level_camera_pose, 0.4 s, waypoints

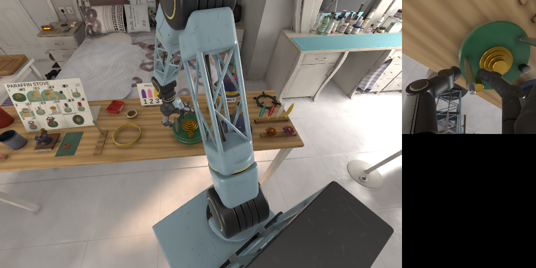R -142 721 645, 6 100 6, 74 -9 67, 31, tips 0 -28 176, 30 123 158, 0 26 178, -30 124 157. Base. Camera 871, 0 79 61, 100 0 0
R465680411506600506574491567031t500500500i500500500m500500500r500500500 B500500500

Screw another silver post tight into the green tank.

R465680411500600508505492600031t500499500i500501499
